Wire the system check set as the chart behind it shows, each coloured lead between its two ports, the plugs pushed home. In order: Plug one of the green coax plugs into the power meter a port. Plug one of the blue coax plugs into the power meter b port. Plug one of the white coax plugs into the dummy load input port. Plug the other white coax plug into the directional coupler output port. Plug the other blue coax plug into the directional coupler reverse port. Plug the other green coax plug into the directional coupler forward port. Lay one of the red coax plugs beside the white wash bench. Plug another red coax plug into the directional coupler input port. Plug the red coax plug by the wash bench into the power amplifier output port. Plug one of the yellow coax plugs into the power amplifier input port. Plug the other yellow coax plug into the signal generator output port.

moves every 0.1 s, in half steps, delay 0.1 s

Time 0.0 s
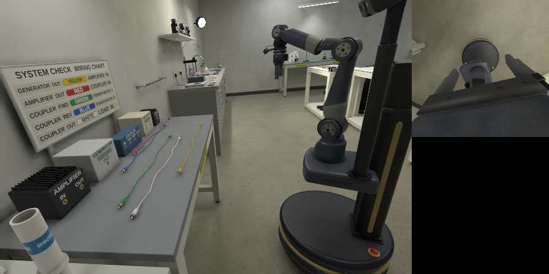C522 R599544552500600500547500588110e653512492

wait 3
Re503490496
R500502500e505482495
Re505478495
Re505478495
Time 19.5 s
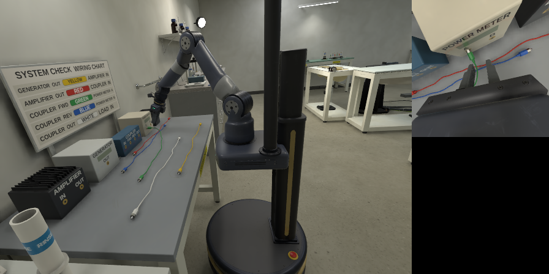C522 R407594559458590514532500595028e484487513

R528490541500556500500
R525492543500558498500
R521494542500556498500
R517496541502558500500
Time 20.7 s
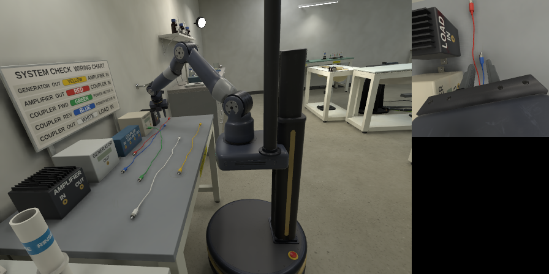C522 R414595585499590544600500503028e475496518

R502524523500508500500
R502514512
hold
hold
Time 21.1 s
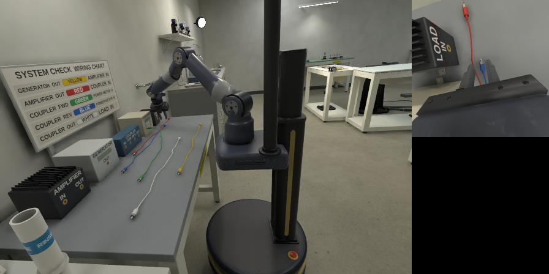C522 R415599590502590544600500497028e472502521

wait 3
R502498498
hold
R500498498
hold
hold
R503512496500506500500
R501528496500510500497
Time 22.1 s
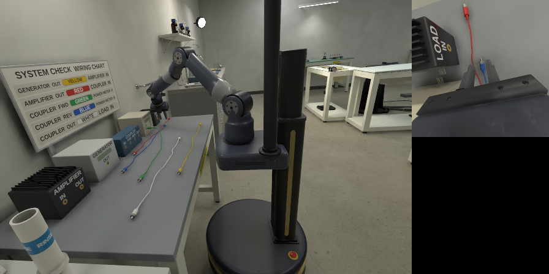C522 R414599589502590544600500496028e472502521

R499544496500510500500
R499550494502510502500
R501544496
R502528498500502500500
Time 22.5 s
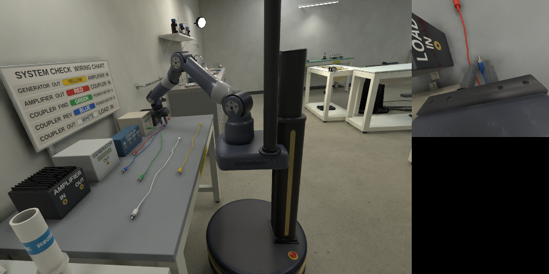C522 R414609588505590544599500488025e468507523

R502512500
hold
hold
R502498498500500500475
hold
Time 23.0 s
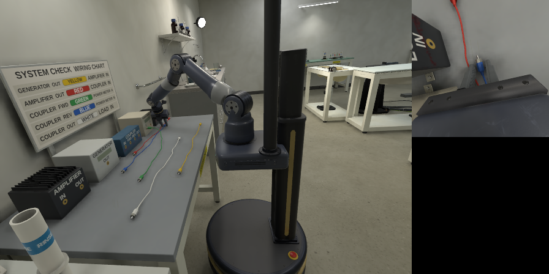C522 R414612588505590544599500488025e467509523

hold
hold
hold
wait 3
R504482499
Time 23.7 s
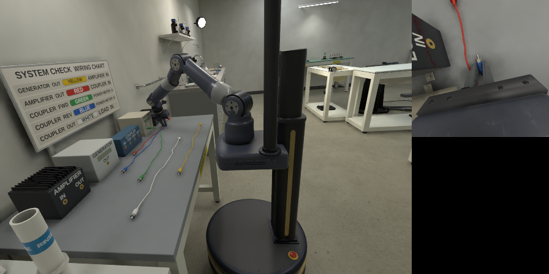C522 R414612588505590544599500488013e467509523

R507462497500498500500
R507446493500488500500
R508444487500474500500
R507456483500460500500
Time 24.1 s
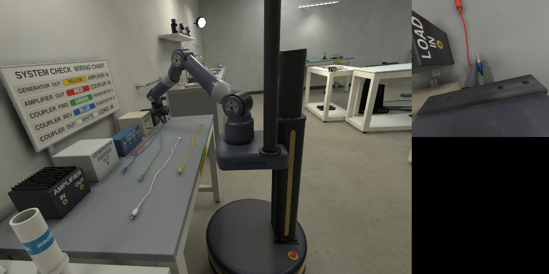C522 R415602587501590544600500498013e472501520

R504474478500450500500
R500484474500444500500
R498486473498444500500
R498488473498444500500
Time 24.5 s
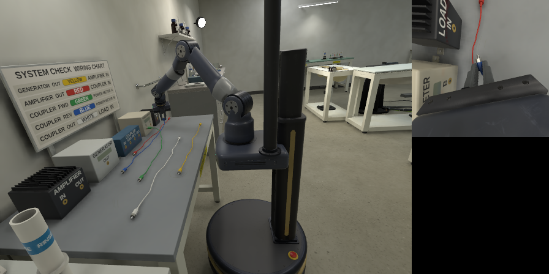C522 R415598582483590541593500537013e479493517

R498492473500444500500
R497494471500442500500
R497496471500442500500
R494498473500442500500
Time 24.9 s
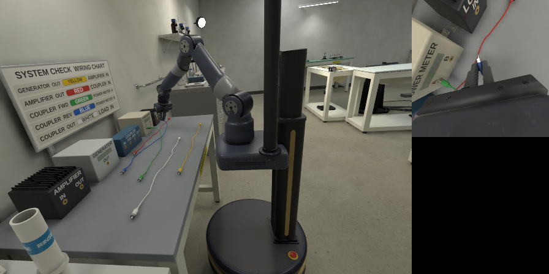C522 R414597576468590531569500572013e484489517

R495502471498442500500
R495504469498442500500
R495504471500444500500
R490506474500448500500
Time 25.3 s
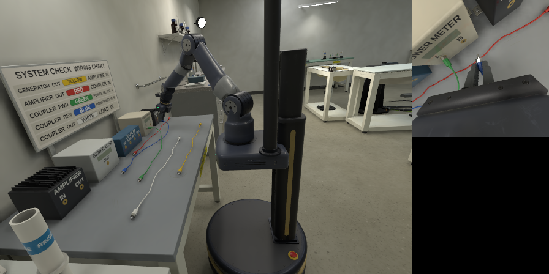C522 R413597570459590515534500594013e486489519

R485508481500456500500
R477514492500470500500
R469516503
R470516507500496502500
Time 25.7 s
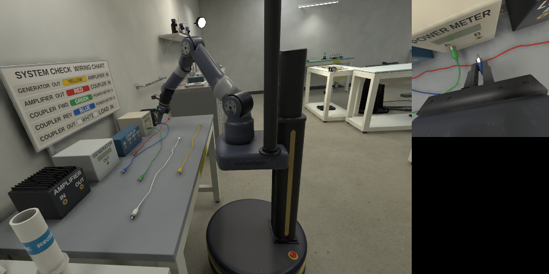C522 R409600568457590505512500599013e484492521

R477512506
R488506502502500500500
hold
hold
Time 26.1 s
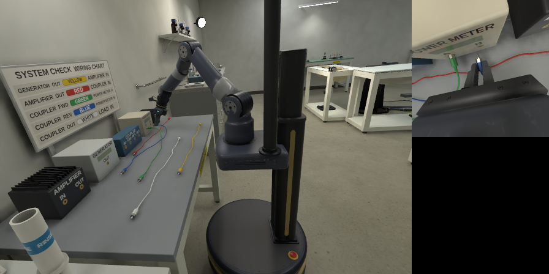C522 R405602569456590505512500599013e480496523

hold
R500498502
R497498506
R496500510
R494500509
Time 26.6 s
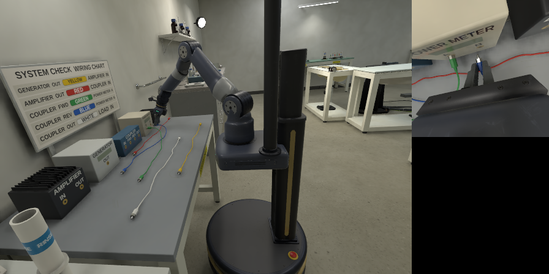C522 R404602569456590506512500599013e480496523

R495498507
R493498507
R493498507
R491498505
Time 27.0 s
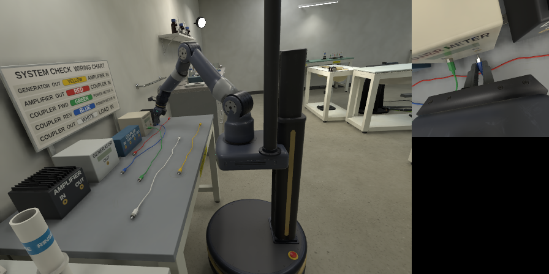C522 R403602571456590505512500599013e479497524

R491498503
R491498503
R489498502
R488498502
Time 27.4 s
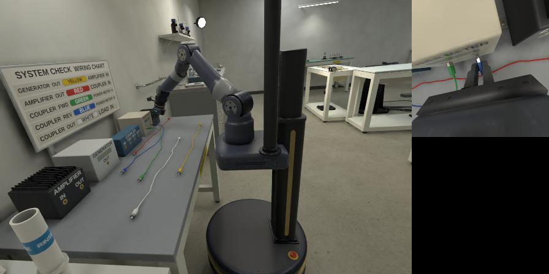C522 R401602572457590505511500599013e478499524

R486498502
R481498503
R479498505
R500500500500500500500
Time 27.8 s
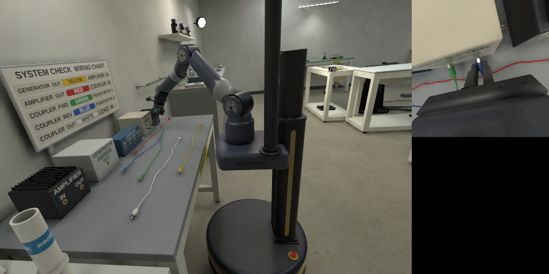C522 R400602572458591505511500599013e477500525

R500500500501500504500
hold
hold
R498498500500500500500
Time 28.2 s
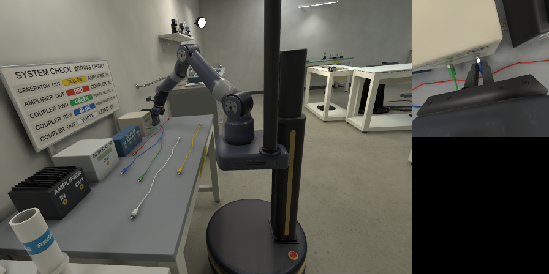C522 R400602572457590505511500599013e477499525

hold
hold
R502498498502500502500
R506498499
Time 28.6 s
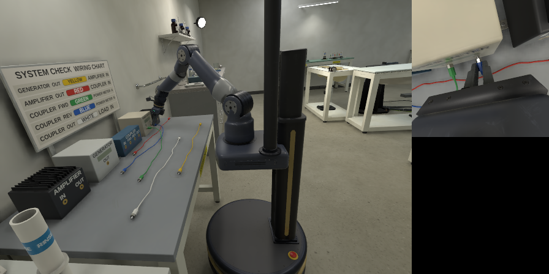C522 R400602572457590505511500599013e477499525

R506498499500500502500
hold
hold
hold
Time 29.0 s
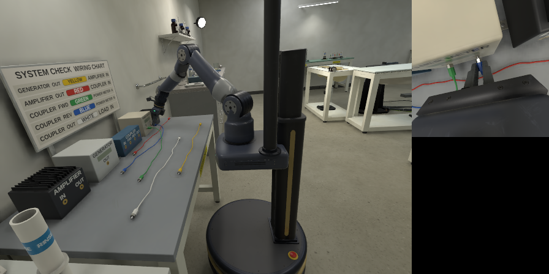C522 R400603572456590505511500599013e477499525

R504498499
R500498498
R498498500
R496498499
R494498501
hold
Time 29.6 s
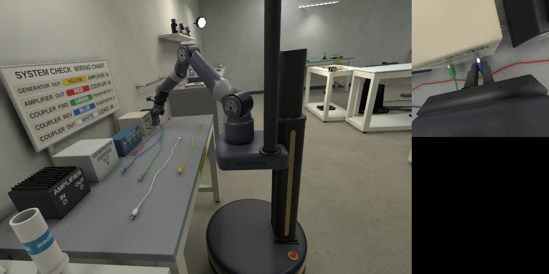C522 R400602572457590505511500599013e477500525

hold
R496498501
R496500499
hold
R494498499
R494496499
R494496501
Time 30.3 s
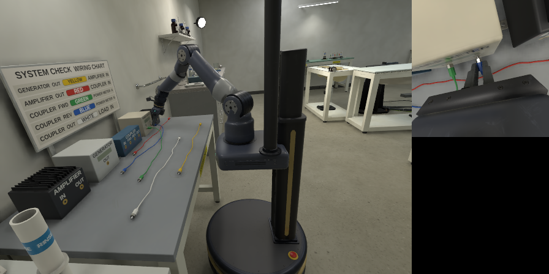C522 R400602572457590505512500599013e477499525

R496498501
hold
R495498503
hold
R493500503
R495502503
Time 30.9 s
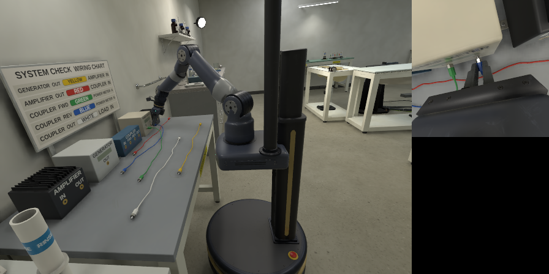C522 R400602572457590505511500599013e477500525

R494502501
hold
R496504499
R494502497
hold
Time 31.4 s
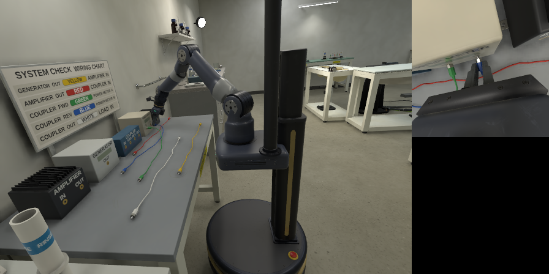C522 R400602572457590505511500599013e477499525

hold
R495500495
R495498495
hold
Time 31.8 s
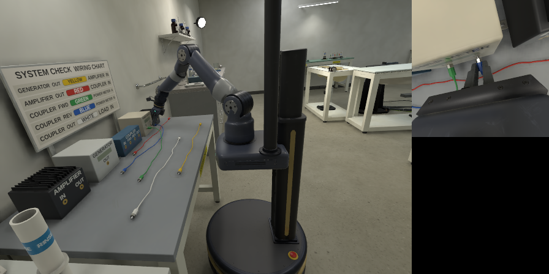C522 R400602572457590506512500599013e477499524

R496496497
R494494497
hold
R494492499
R496492501
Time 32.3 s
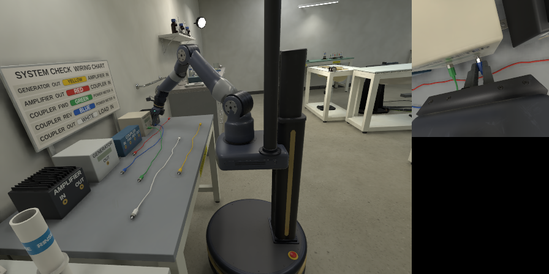C522 R400602572457590505512500599013e477499524

R495492503
hold
R495494505
R495494507
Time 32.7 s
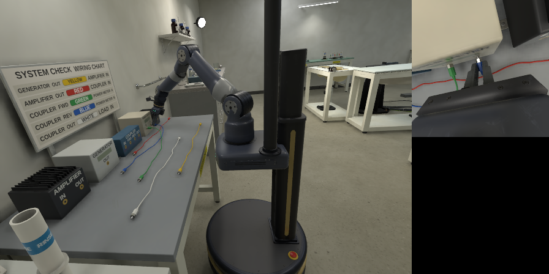C522 R400602572458591504511500599013e477500525

hold
R495498507
hold
R496500510
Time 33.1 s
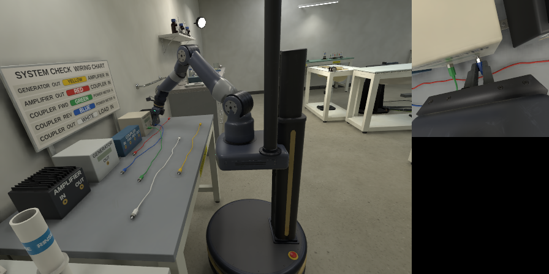C522 R400602572457590504510501599013e477500525

R495502507
R495504507
R495504505
R496504501500502502500
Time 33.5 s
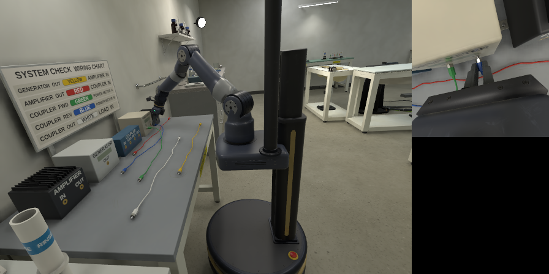C522 R400602572457590504510501599013e477500525

R496502499496502501500
R496500497494502501500
R495498495496502501500
hold
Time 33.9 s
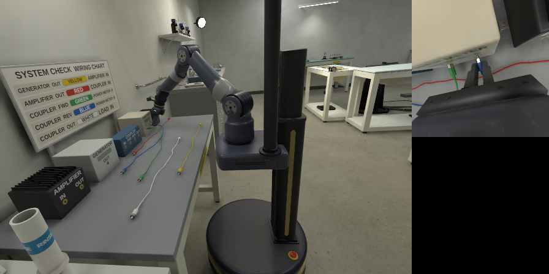C522 R400602572456590502511503599013e477500526

R495496495
R496496497
R495498495
hold
R493496493
R493496491
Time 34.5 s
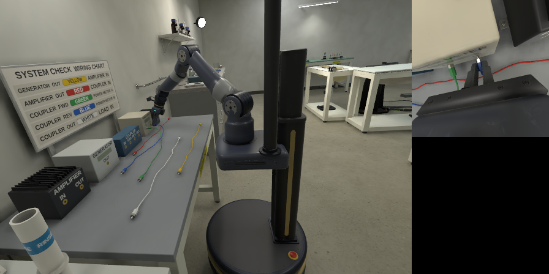C522 R400602572457590502512504599013e477500525

R494496489
R494494489
R494492489
R493494491500498502500
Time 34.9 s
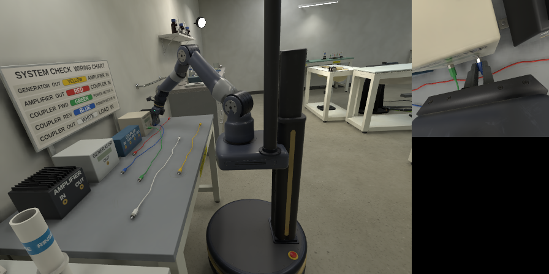C522 R400602572457590503513503599013e477500525

R492494497500500500500
R492496499500500498500
R492498501502502500500
R496498501504502501500
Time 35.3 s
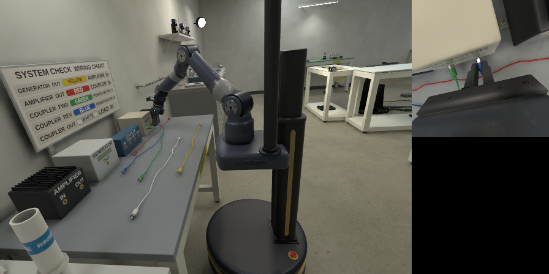C522 R400602572460591503514502599013e477500525

R498498502
R500498502
R498498500502500502500
hold
